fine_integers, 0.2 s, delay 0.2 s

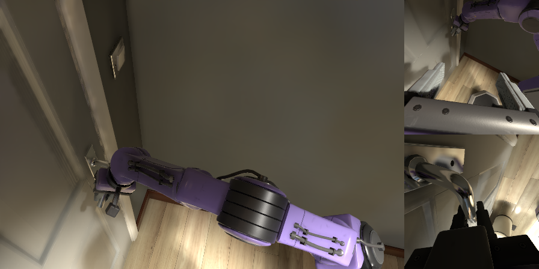R 650 -308 971, 45 10 -89, -83 -32 -45, 20. L 393 56 1332, 23 -72 -66, -94 -33 3, 94. Camera 387 -10 1784, 4 -58 -82, -97 -20 10
65006,-30846,97129,-22560,15843,-4532,2006,39322,5621,133170,20307,-14238,8978,9400

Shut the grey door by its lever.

65347,-29887,98668,-20805,15503,-2487,8,39653,5562,133080,20314,-14234,8943,9400
